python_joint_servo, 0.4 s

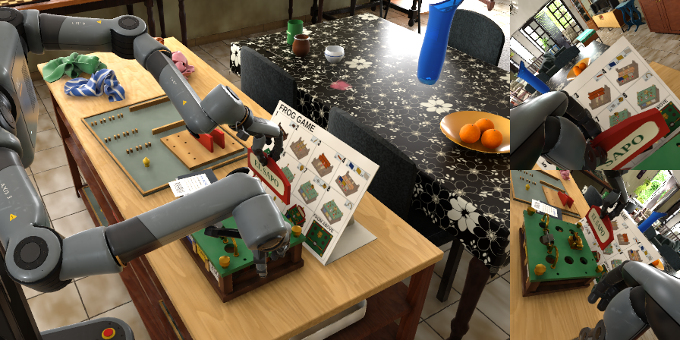R joints 17 61 -1 87 91 -81 -53, 553 -435 242, 0 0 -100, 54 84 0, 33, tips 16 22 123, 26 71 124, 6 71 124, -13 40 67. L joints 85 16 -91 72 47 -74 99, 667 -100 250, 7 2 -100, -97 -22 -7, 5, tips 17 -34 123, 24 -56 124, 6 -55 124, -14 -42 56. Torso joints 767. Base. Camera 326 -1125 983, 23 78 -58, 96 -29 -1
right.servo_j([0.297, 1.071, -0.022, 1.520, 1.594, -1.418, -0.922])
right.gripper.move(0.033)
right.move_thumb(0.016, 0.022, 0.123)
right.move_index(0.026, 0.071, 0.124)
right.move_middle(0.006, 0.071, 0.124)
right.move_ring(-0.013, 0.040, 0.067)
left.servo_j([1.487, 0.276, -1.580, 1.261, 0.829, -1.284, 1.721])
left.gripper.move(0.005)
left.move_thumb(0.017, -0.034, 0.123)
left.move_index(0.024, -0.056, 0.124)
left.move_middle(0.006, -0.055, 0.124)
left.move_ring(-0.014, -0.042, 0.056)
torso.move(0.767)
base.move(0.000, 0.000, 0.000)

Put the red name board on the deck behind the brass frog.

right.servo_j([0.295, 1.069, -0.023, 1.520, 1.593, -1.416, -0.924])
right.move_index(0.026, 0.072, 0.124)
right.move_ring(-0.013, 0.040, 0.066)
left.servo_j([1.440, 0.124, -1.616, 1.070, 0.800, -1.220, 1.718])
left.gripper.move(0.000)
left.move_thumb(0.019, -0.052, 0.117)
left.move_index(0.023, -0.047, 0.121)
left.move_middle(0.006, -0.047, 0.120)
left.move_ring(-0.013, -0.043, 0.056)
torso.move(0.769)
